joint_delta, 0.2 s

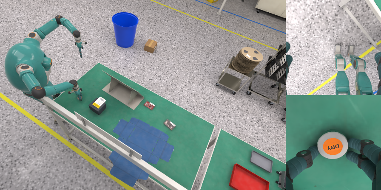R joints 97 88 -98 113 -87 61 124, 437 -338 18, 7 4 -100, -19 98 3, 43, tips 0 -31 146, 12 30 147, -12 28 146. L joints 107 68 -80 105 -77 87 -30, 470 190 150, 0 0 -100, 0 -100 0, 126, tips 0 75 145, 12 -74 147, -12 -74 147. Torso joints 455. Base. Camera 717 -1384 1464, 20 55 -81, 97 -20 10

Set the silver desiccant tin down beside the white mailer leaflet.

R499500500500500499499481t500509498i500491498m500494499 B500500500
